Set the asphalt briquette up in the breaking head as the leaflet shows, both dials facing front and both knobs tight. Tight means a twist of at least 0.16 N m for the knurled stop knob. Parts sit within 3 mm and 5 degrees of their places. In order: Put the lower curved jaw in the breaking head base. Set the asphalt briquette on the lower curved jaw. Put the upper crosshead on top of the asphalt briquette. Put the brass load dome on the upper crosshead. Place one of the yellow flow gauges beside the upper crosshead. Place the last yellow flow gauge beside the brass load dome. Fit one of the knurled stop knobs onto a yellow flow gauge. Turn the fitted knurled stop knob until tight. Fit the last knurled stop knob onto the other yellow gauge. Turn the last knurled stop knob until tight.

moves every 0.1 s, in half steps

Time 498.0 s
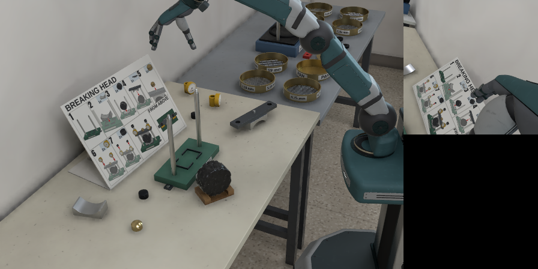C534 R469651598500600500401500510096t515488623i521606624m504606625e574646591

hold
Rm500498500
Ri498500500m500481499
Ri496500500m500456485
Ri495500500m501445462
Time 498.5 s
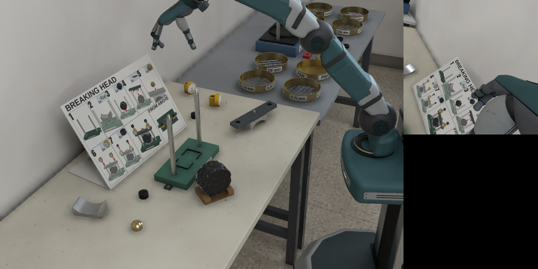C534 R470651598500600500401500510086t515488623i518605624m504573617e574646591

Rm502459456
Ri498500500
Rm501496487
Rm501499493
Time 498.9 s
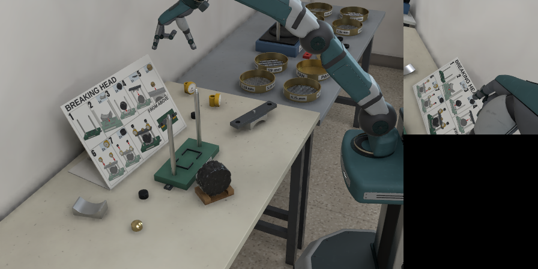C534 R470651598500600500401500510072t515488623i516605624m506544579e574646591

hold
B500500503
B500500509
B500500519
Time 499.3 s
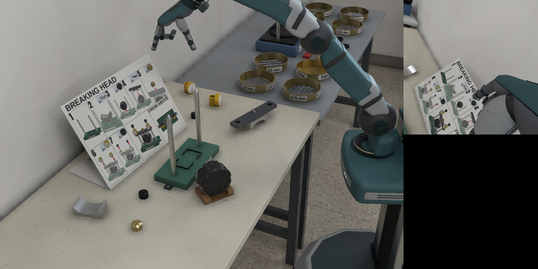C534 R469651595500600500400500508072t515488623i516605624m507543575e573646591

B500500529
R499500498 B500500537
B500500545
R501500497 B500500553
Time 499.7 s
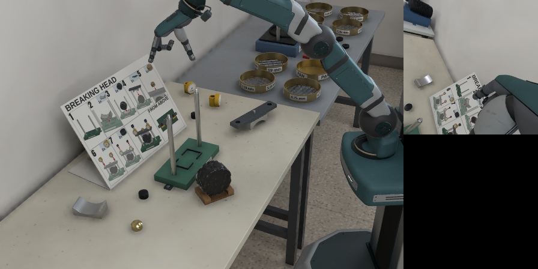C534 R469651574500600500400500496072t515488623i516605624m507543575e573647583

B500500560
B500500566
B500500571
B500500575
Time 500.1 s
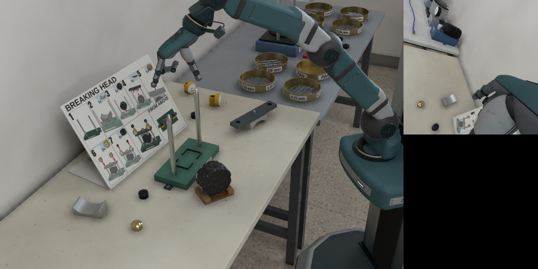C534 R475651539500600500403500475072t515488623i516605624m507543575e575646570

B500500577
B500500580
B500500580
B500500580
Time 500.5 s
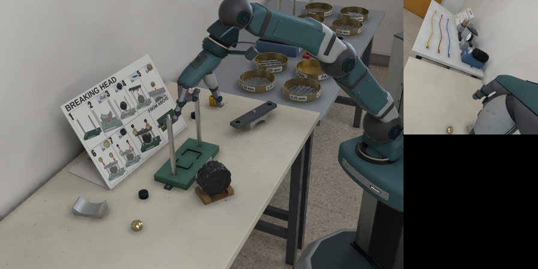C534 R491651500500600500412500453072t515488623i516605624m507543575e580646555

B500500579
R501500497 B500500576
B500500572
R500500500 B500500568
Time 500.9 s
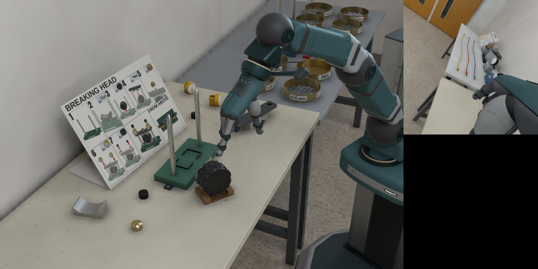C534 R515651468500600500425500434072t515488623i516605624m507543575e589646542

B500500562
B500500555
B500500548
R498498501 B500500540
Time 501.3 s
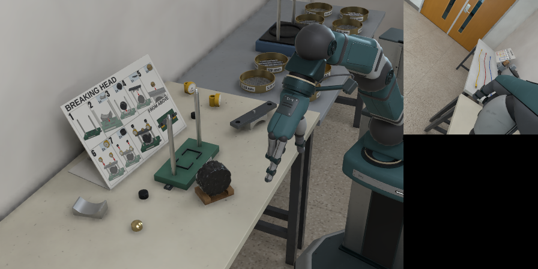C534 R533651451500600500436500424072t515488623i516605624m507543575e597646534

B500500531
B500500522
R500502500 B500500514
R499502503 B501500505
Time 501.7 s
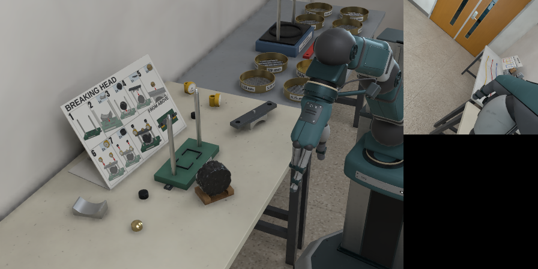C534 R543651444500600500442500419072t515488623i516605624m507543575e601647531

B507500502
B518500504
B529500508
R498502494 B538500511
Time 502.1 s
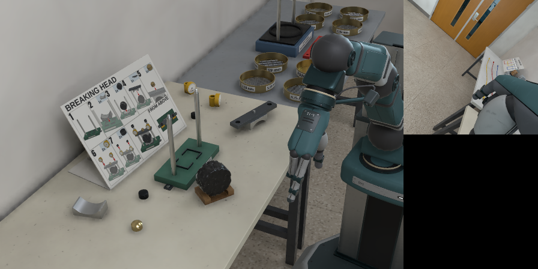C534 R540651435500600500443500418072t515488623i516605624m507543575e597646525

B547501514
B555501517
B560501517
B563501518
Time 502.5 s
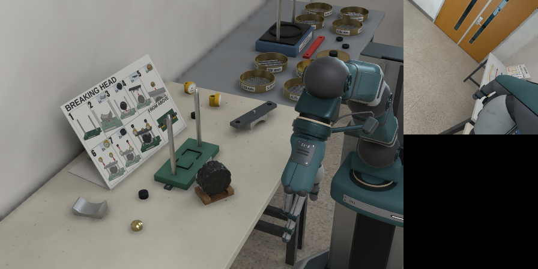C534 R534651409500600500447500415072t515488623i516605624m507543575e587647503

B565501519
B566501519
B564501519
B559501518
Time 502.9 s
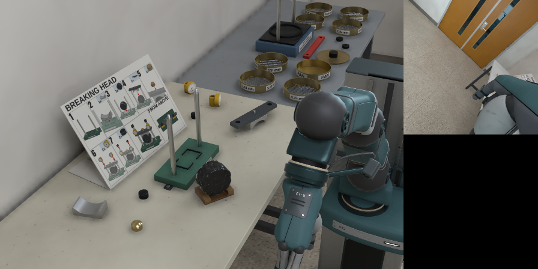C534 R528651380500600500452500412072t515488623i516605624m507543575e576647477

B553501516
B546501513
B538501510
B527500507
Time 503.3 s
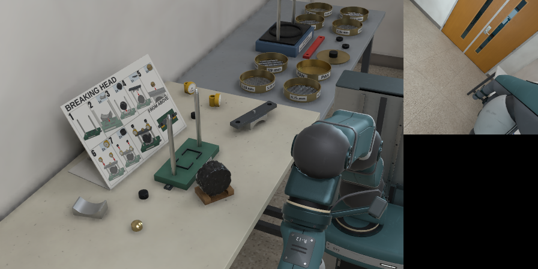C534 R525651360500600500456500410072t515488623i516605624m507543575e569647457

B517500504
hold
hold
hold
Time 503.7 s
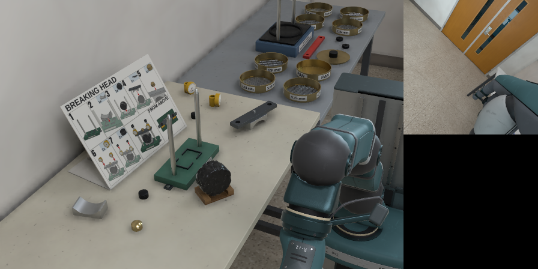C534 R525651358500600500456500410072t515488623i516605624m507543575e567647453

hold
hold
hold
R498500505t500501500i500499500
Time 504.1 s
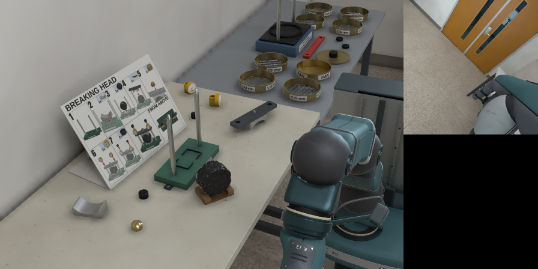C534 R525651358500600500456500410072t515488623i516605624m507543575e567647453

R485510522498504501500t500512501i499489501
R469520545498510501500t500514501i500488501
R458526568496514501500t500515501i500485501
R448536580496516501500t500503500i500497500m500500499
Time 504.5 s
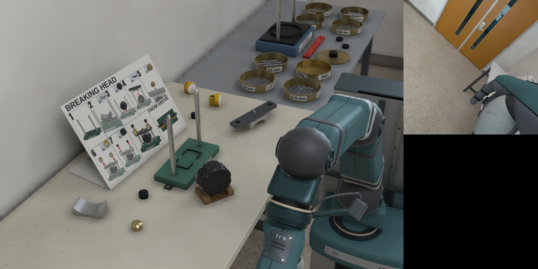C534 R518656369499600498449498414049t515503624i515590625m507543575e571639465

R444538588497518503500t500511501i500487501m500500498
R440538589497518503500t500505500i500496500m500500499
R440538589497518503500t500514500i500488500m500500499
R440538589497520503500t500500499i500501499m500500501
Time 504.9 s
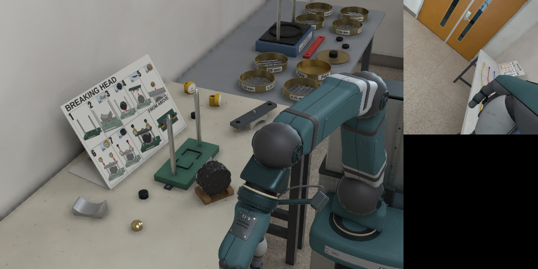C534 R506665387497600495437494422035t515513625i515581626m507543573e576632482

R440538589497520503500
R440540589497520503500t500495500i500505500
R439538592497522503500
R439538592499522503500
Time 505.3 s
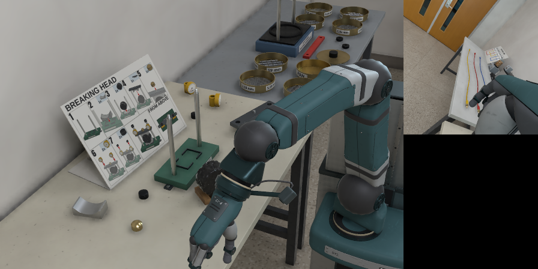C534 R494673406494600493426491434041t515508625i515586625m507543574e581630491

R438538590499522504500
R438538590498522505500
R439538592498522505500
R441538591499522504500
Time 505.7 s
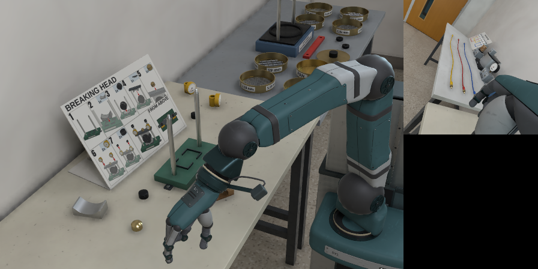C534 R482682425489599492416487447042t515508625i515586625m507543574e584629495

R439540592499522504500
R439540592499522504500
R439538592499522504500
R441538591499522504500
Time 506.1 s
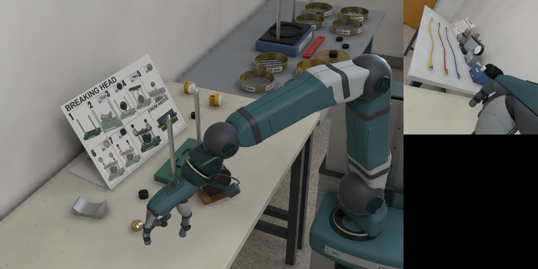C534 R469691444485599493409484462042t515508625i515586625m507543574e582629496

R440540593499522504500
R440540593500522506500
R439538592500520506500
R441538591499520504500
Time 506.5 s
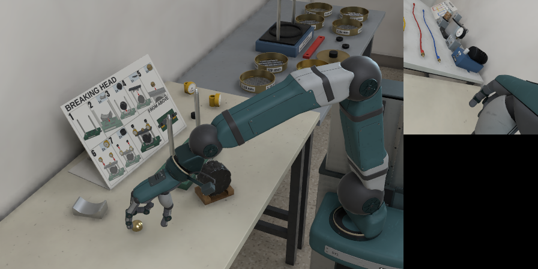C534 R457699463481598495405480477042t515508625i515586625m507543574e577630496

R441540591499520504500
R442540593500520506500
R441540591500518506500
R441540591502518506500
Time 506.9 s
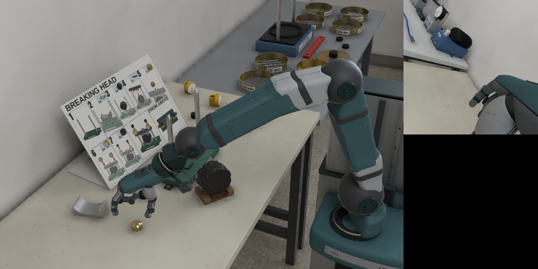C534 R444708482477597497403477491042t515508625i515586625m507543574e568632497

R441540591502518506500
R441540591500518506500
R443538590500516506500
R443540590502516506500
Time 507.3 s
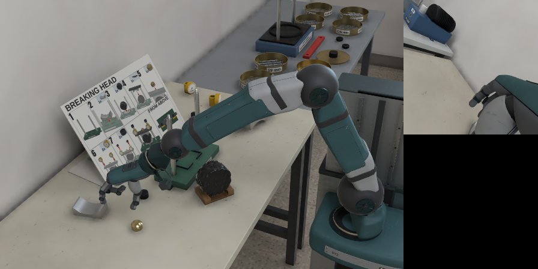C534 R432716501473596501404473504041t515508625i515586625m507543574e556636500

R441540591502514506500
R441540591502514506500
R443538590500514506500
R442538588500514506500
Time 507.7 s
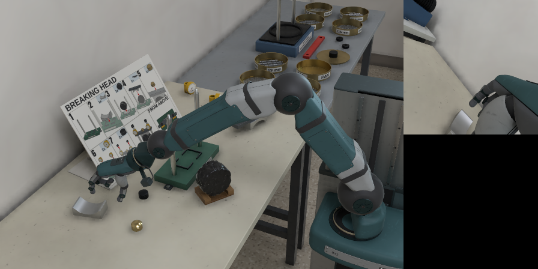C534 R420725520470595504406470514041t515508625i515586625m507543574e543643506

R442540588502512506500
R442540588502512506500
R448536580502510506500
R458530566501508504500
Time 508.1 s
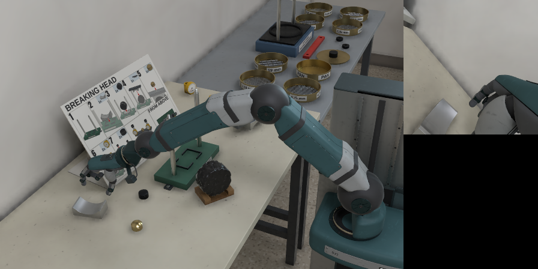C534 R408733538468594508408467521041t515508625i515586625m507543574e531654513

R472518542501506504500
R486508520
R496502506
R499502503
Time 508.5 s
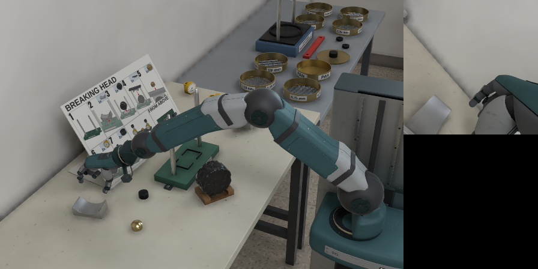C534 R406735542467594508409466523041t515508625i515586625m507543574e528658515

hold
hold
R501522496
R500544489500498500500
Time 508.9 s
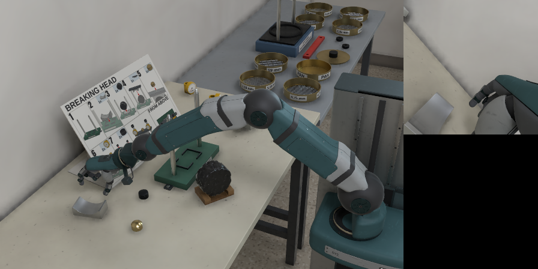C534 R406738541467594508409466523041t515508625i515586625m507543574e527659515

R497544480
R498530471500496500500
R499514460500494500500
R496504453500492500500
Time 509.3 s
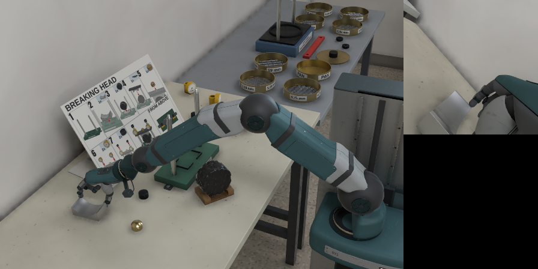C534 R405744534466594507408466519042t513508624i515586625m507543574e525661513

R491500450500492500500
R485500452500492500500t503500500
R480502456500494500500t503501500
R474500456498494501500t504502500
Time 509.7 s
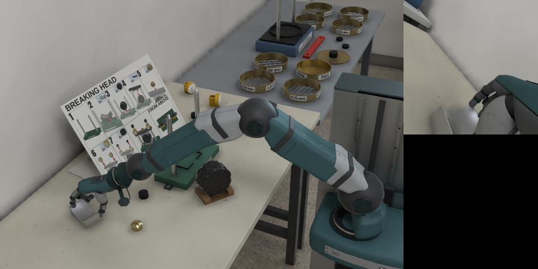C534 R402744524466594505407466514043t514507624i515586625m507543574e524662510

R470500462498494501500t504502500
R470500468500494500500
R481500481t503503500
hold
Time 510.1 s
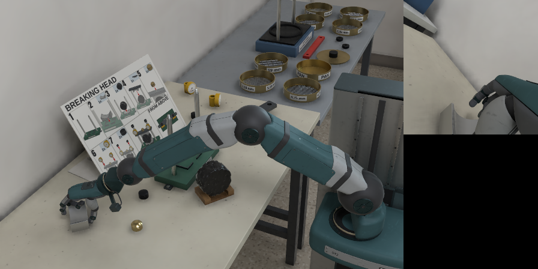C534 R397744519467594504406466511043t516507624i515586625m507543574e521666508

Rt502504500
hold
R497500499t501503500
R486500490t500503500
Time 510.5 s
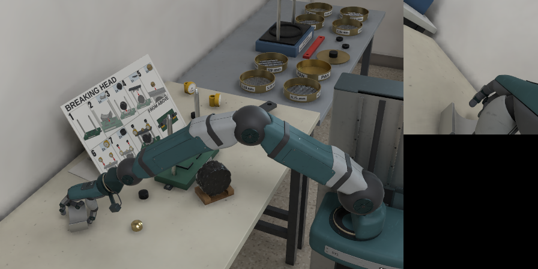C534 R396744518466594504407466511042t516508624i515586625m507543574e520666508

R475500483500498500500
R480500486500498500500
hold
R500500500t500503500
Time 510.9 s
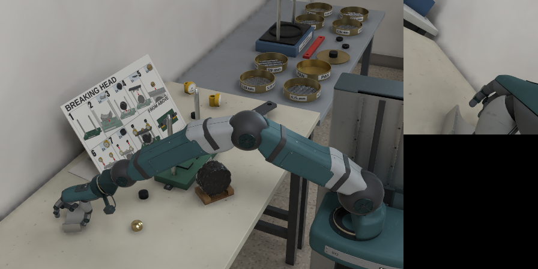C534 R393744516466594503406466510041t516509624i515586625m507543574e518669507

hold
R501498502
R507484502t499503500
R513470502
R513464500t499500500
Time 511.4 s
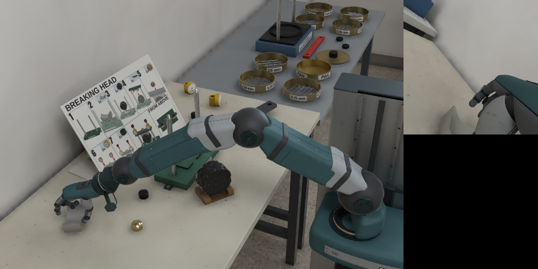C534 R394740516466594504407466510039t515511624i515586625m507543574e520666507

R506466500t500498500
R500478500
Rt500498500
hold
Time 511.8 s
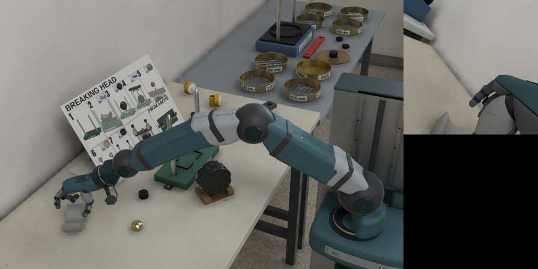C534 R395736516466594504406466510041t515509624i515586625m507543574e522664507

hold
R502496499
R502484499e500482500
R500466500e500466500
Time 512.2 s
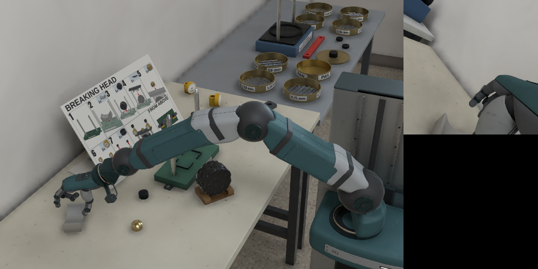C534 R395733516466594504406466510041t515509624i515586625m507543574e522662507

R500454500e500456500
R500448500e502454499
R500448500e502454499
R500456500e500458500
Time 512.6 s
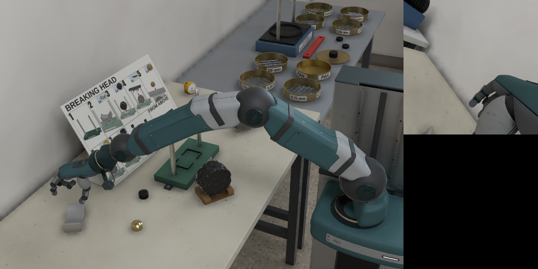C534 R395722516466594504406466510041t515509624i515586625m507543574e522652507

R500462500e500460500
R500470500e498462501
R500484500e496476501
hold
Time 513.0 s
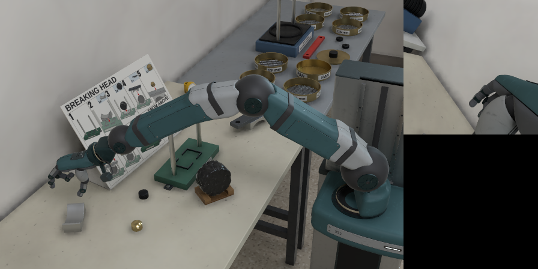C534 R395717516466594504406466510041t515509624i515586625m507543574e522645507

hold
hold
hold
hold
B507500500
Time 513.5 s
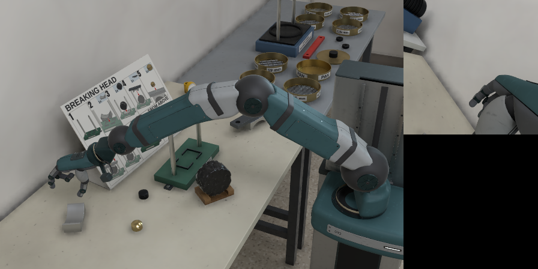C534 R395717516466594504406466510041t515509624i515586625m507543574e522645507

B519500500
B527500500
B524500501
B512500501
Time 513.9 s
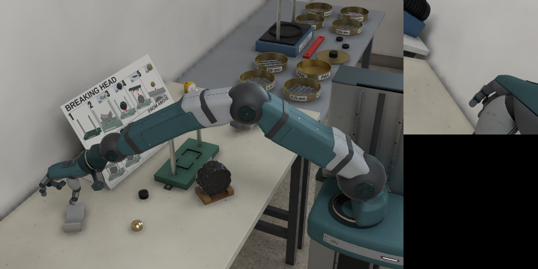C534 R391717507466594504406466510041t515509624i515586625m507543574e518645498

hold
hold
hold
hold
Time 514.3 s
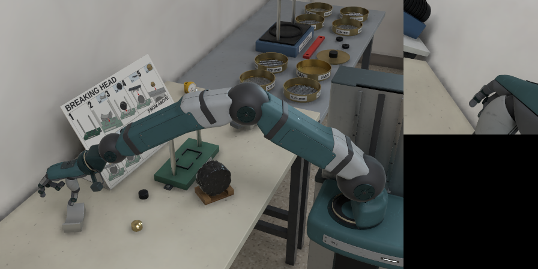C534 R391717507466594504406466510041t515509624i515586625m507543574e517645498

hold
R501514510502500493500
R500532519505498485500
R500546530509496478500
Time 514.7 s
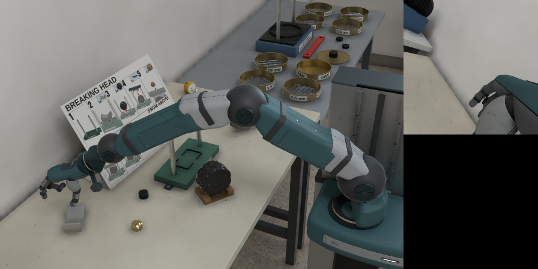C534 R391720509471596505405471509041t515509624i515586625m507543574e516647499

R502552535511494473500
R503556539511490473500
R503556537512490474500
R503550533511488477500
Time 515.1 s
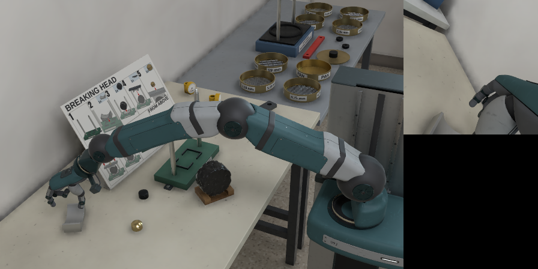C534 R392733518491599512400491501041t515509624i515586625m507543574e510658502

R503540527509490482500
R502522516505494490500
R501510508502496495500
R501502504502498499500
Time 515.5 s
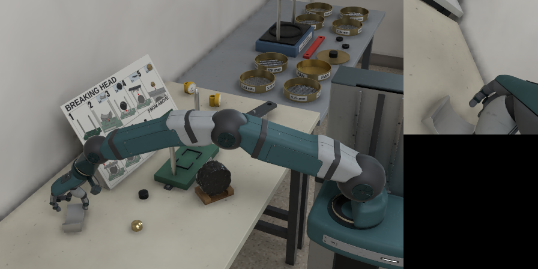C534 R393738522499599517400500495041t515509624i515586625m507543574e507666504

R501500502
hold
hold
R499524498
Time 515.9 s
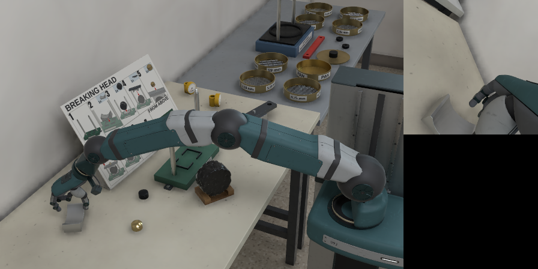C534 R393739522499599517400500495041t515509624i515586625m507543574e507665504

R499548498500498500500t500505500i500495500
R499552498
R499540498t500505500i500495500
R500520500500500500500t500504500i500495500
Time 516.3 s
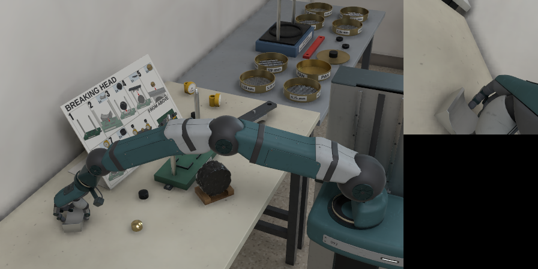C534 R393749521499599517400500494034t515513624i515580625m507543574e505670504

R500506500t500503500i500495500
Rt500498500i500495500
Ri500495500
Ri500495500
Ri500495500
Ri500494500
Rt500505500i501496499
Rt501517498i502484497m500500498
Rt502531493i504471491m500500497
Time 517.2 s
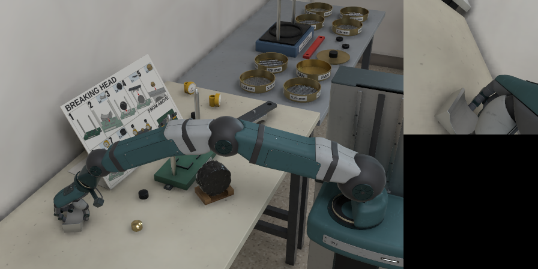C534 R393749521499598517400500494030t515514624i515575625m507543574e505670504

Rt503539489i505462486m500500497
Ri506463486m500500497
Rt503539488i505461485m500500497
Rt504539488i502462485m500500497
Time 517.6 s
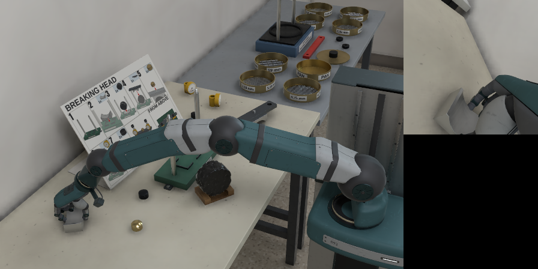C534 R393749521499598517400500494028t513515624i516573625m507543570e505670504

Rt506539488m500500497
R503500503
R505480502m500500497
R511458502
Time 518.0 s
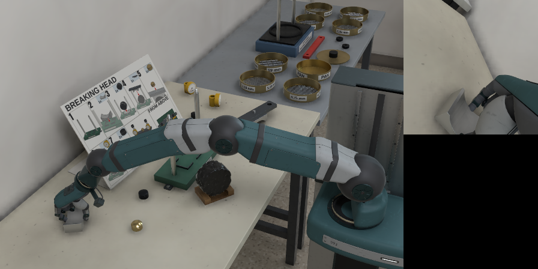C534 R393749521499599517400500494028t514516624i515573625m507544567e506669504

R535438496m500500497
R567432491
R588436496500502500500
R598446506500504500500m500501499
